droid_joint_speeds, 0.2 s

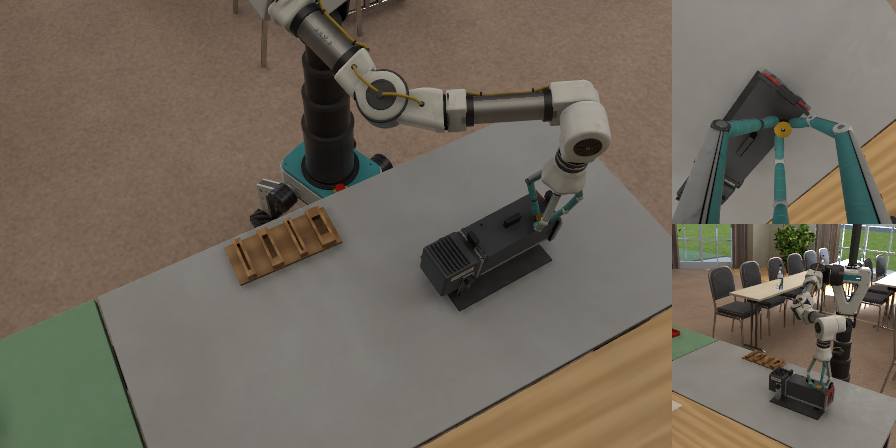R joints 71 10 -60 55 59 -99 48, 729 -98 141, -1 1 -100, 98 -18 -1, 20, tips 0 -16 199, 10 9 198, -20 2 199. Torso joints 424. Base. Camera 893 -907 1291, -36 38 -85, 75 66 -3

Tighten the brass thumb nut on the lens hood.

[-0.12, -0.06, 0.28, 0.02, -0.26, -0.11, 1.89, 0.98, 0.000, 0.000, 0.000, 0.013, -0.005, 0.007, 0.000, 0.007, 0.002, 0.000, 0.000, 0.000, 0.00]
